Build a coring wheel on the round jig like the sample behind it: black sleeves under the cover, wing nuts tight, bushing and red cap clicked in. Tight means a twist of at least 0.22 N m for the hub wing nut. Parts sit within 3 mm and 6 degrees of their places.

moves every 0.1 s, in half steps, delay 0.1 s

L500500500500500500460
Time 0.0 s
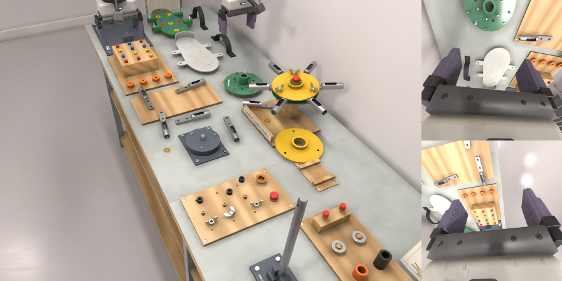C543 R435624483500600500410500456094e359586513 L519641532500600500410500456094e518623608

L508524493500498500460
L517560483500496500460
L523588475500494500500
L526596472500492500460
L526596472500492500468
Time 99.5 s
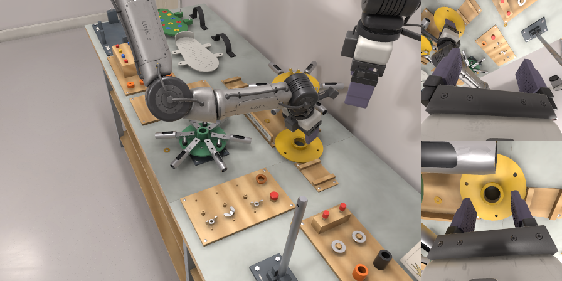C543 R564677443525593526560506420060e473626415 L568602390500600500464500407094e577570470

hold
R502508502496508504500
R504516506494514510500
R506522510492518514500
R508526508490520514500
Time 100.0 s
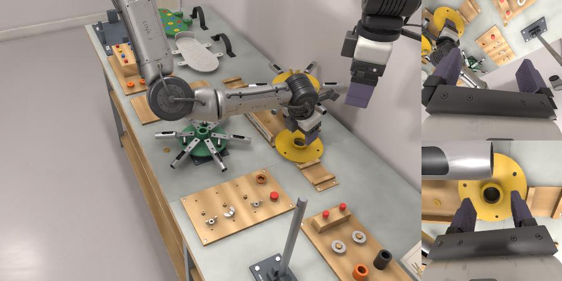C543 R564678443523595522556506417060e474626416 L568602390500600500464500407094e577570470

R508530508492516512500
R506534508494510508500
R504532506
R504526504
R502514502
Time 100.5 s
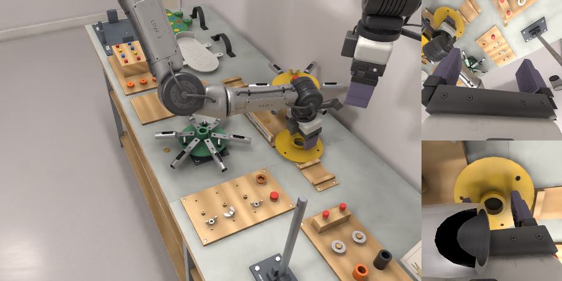C543 R566686446517598514546505411060e480627422 L568602390500600500464500407094e577570470

hold
R500500500
R500500500500500500460
R500500500500500500460
R500500500500500500460
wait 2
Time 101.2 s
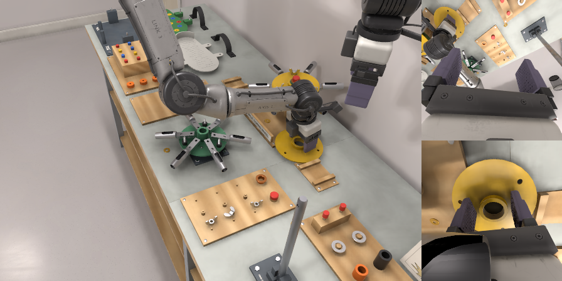C543 R566688446517598514546505411060e480628423 L568602390500600500464500407094e577570470

R500498500500500500460
R500498500500500500490
R500498500500500500490
R500498500500500500490
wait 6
R502498500
hold
hold
R497480468
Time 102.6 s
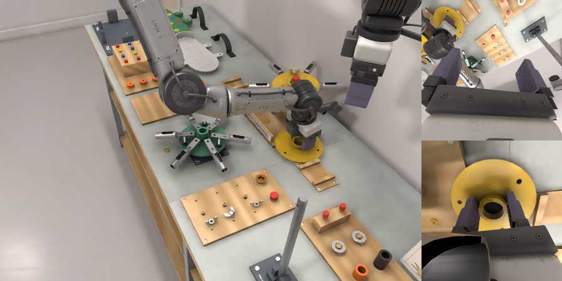C543 R566688446517598514546505411047e480627423 L567602390500600500464500407094e577570470

R495464436
R495452410
R498446394492502496500
R467444404486506496500
R429456427482510494460
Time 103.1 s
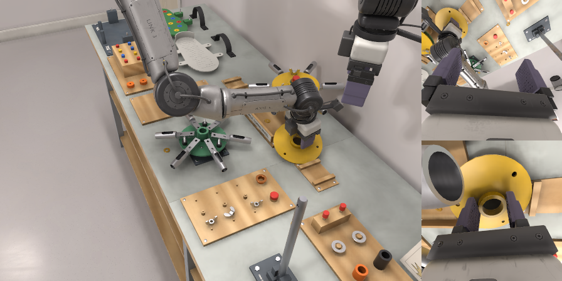C543 R563680441515597522546513412045e477625416 L567603393500600501464501407094e577570470

R390488470484514496460
R370502514488512498461
R395498532492508500500
R446498515496504500500
hold
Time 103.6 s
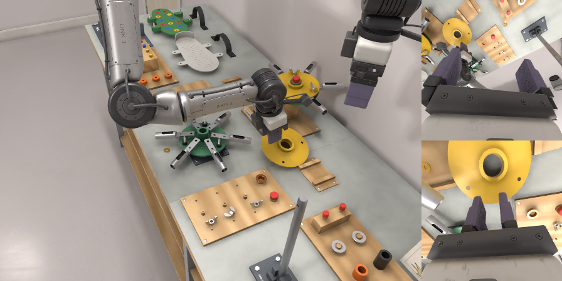C543 R538674436518598511538504408021e451627410 L567602390500600500463500407094e577570470

hold
hold
hold
hold
hold
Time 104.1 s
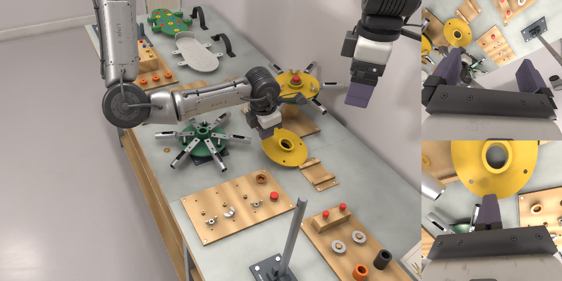C543 R537674436518598511538503407000e450627410 L568602390500600500464500407094e577570470

hold
hold
hold
hold
hold
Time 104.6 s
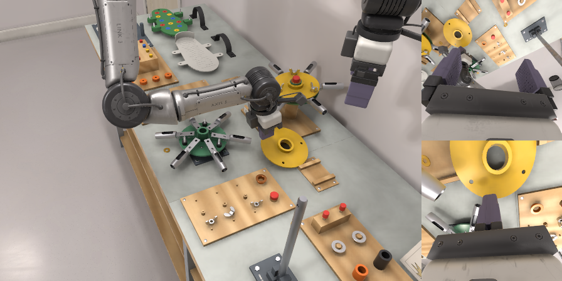C543 R537674436518598511538503407000e450627410 L568602390500600500464500407094e577570470

hold
hold
hold
R534496499506500520540
R566492497513500538540
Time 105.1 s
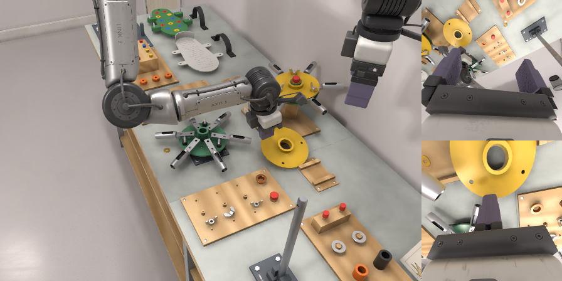C543 R537674436518598511538503407000e450627410 L568602390500600500464500407094e577570470

R588488497515500544540
R574494497515500540540
R540506499508502526540
R514514500504502512540
R500514500500500502537
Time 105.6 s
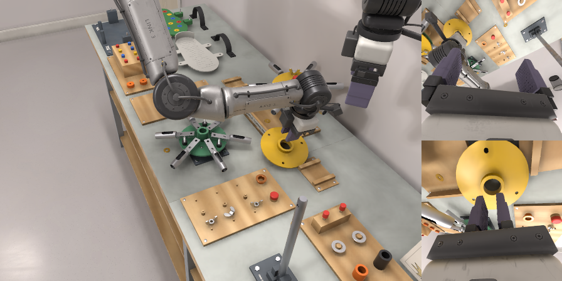C543 R553673436487597522533525409023e478623414 L568602390500600500464500407094e577570470

hold
hold
R500500500500500500500
hold
hold
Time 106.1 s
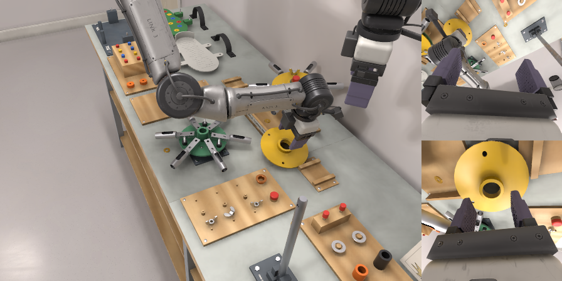C543 R553675436487597522533525409060e479623414 L568602390500600500464500407094e577570470

hold
R498510502
R496524506
R494536510
R494542510
R494540508
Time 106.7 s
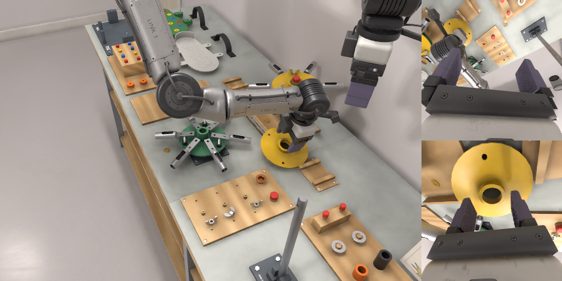C543 R553680437486597522533525409060e479624416 L568602390500600500464500407094e577570470

R496530506500500502500
R498516504
hold
hold
R500500500500500500460
R500500500500500500460
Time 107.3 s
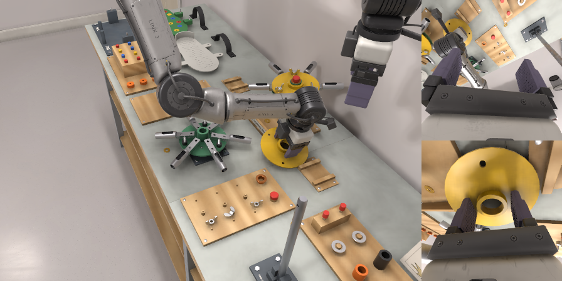C543 R552685438485597522532525409060e479626418 L568602390500600500464500407094e577570470

R500500500500500500460
hold
R500500500500500500460
R500500500500500500460
R500500500500500500490
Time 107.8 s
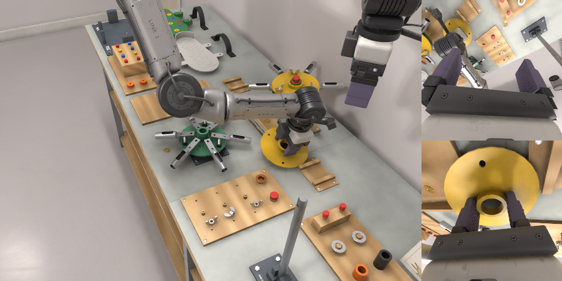C543 R552685438485597522532525409048e479626418 L568602390500600500464500407094e577570470

R500500500500500500490
R500500500500500500490
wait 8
R492482490
R482466480498502500500
R461460467498506498500
R441464465498514498500
R414468487494532496500
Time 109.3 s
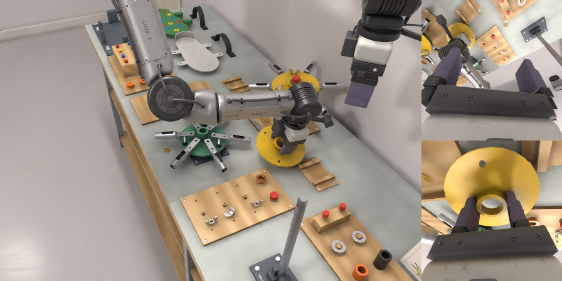C543 R546680433487597521530524408048e474625414 L568602390500600500464500407094e577570470

R396472516488548496500
R387478534486556496500
R387482534486558498500
R386482532484558498500
R384484532484558498500
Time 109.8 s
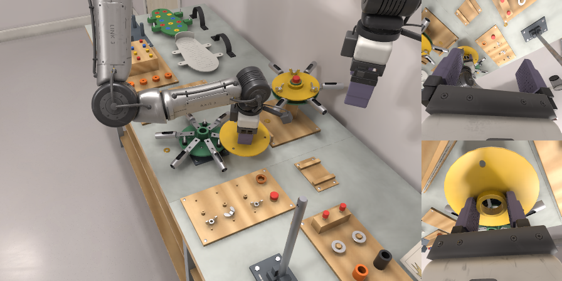C543 R519674438498599513486512402048e443629414 L568602390500600500464500407094e577570470

R383488534486558500500
R386494532486556502500
R420504521490540502500
R456514513494522502500
R486512504
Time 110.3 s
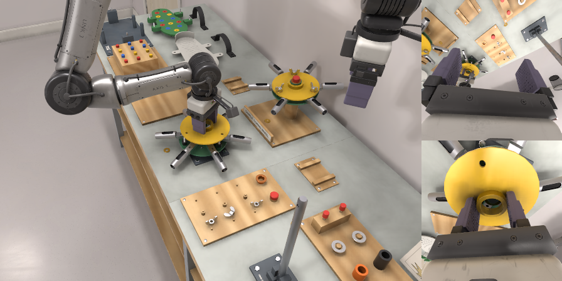C543 R492673445500600501445501416048e414627424 L567602390500600500464500407094e577570470

R496504500500502500500
hold
hold
hold
R504500500
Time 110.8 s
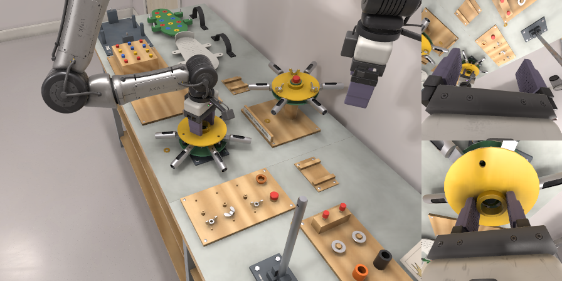C543 R491675445500600501443501418048e412626425 L568602390500600500464500407094e577570470

R502504500
R502506500
R500506500
R500508500
R500512500
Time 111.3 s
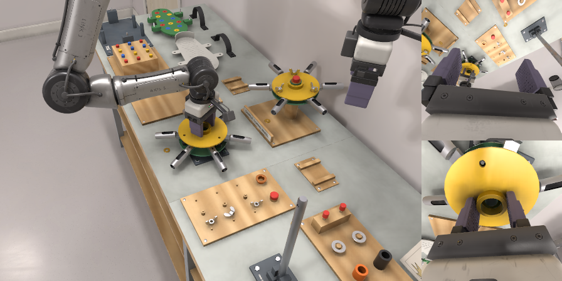C543 R492676445500600501444501417048e413627425 L568602390500600500464500407094e577570470

R498512502
R500496502
hold
R500496500
hold
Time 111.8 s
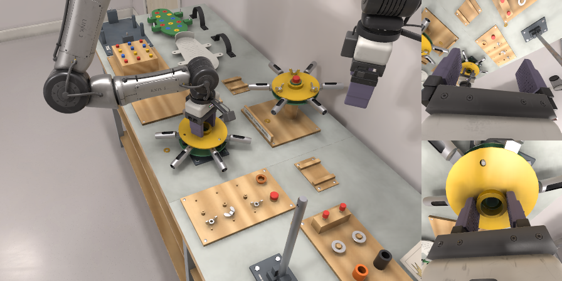C543 R492676446500600501443501418048e413627425 L568602390500600500464500407094e577570470

hold
hold
R500492500
R498488500
hold
R500494500
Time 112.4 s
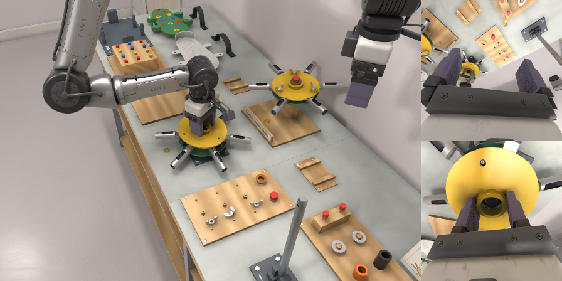C543 R492675445500600501443501418048e412627425 L568602390500600500464500407094e577570470

hold
hold
R500496500496502494500
R500498500488502484500
R498500500486500482500
R498504500490500488500
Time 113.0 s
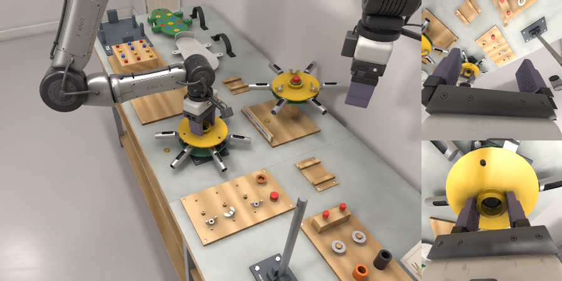C543 R492675445507600495443500418048e411626426 L568602390500600500464500407094e577570470

R500506500
R500508500
R500510500
R500508500
R500508500
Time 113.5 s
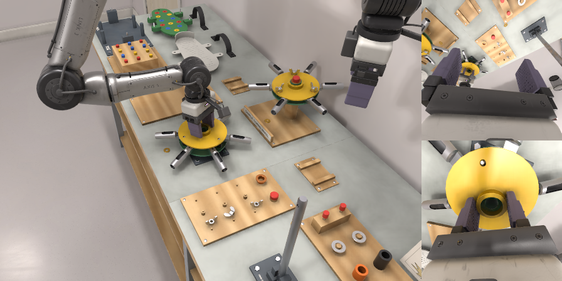C543 R492678446510599492443500418048e408625427 L568602390500600500464500407094e577570470

R500508500
R500508500
R500506498
R500504500
hold
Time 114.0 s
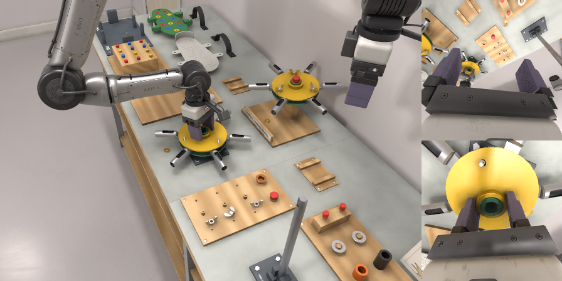C543 R492680446510599492443500418048e409626427 L568602390500600500464500407094e577570470

hold
R500502500500500500510
R500502500500500500505
hold
hold
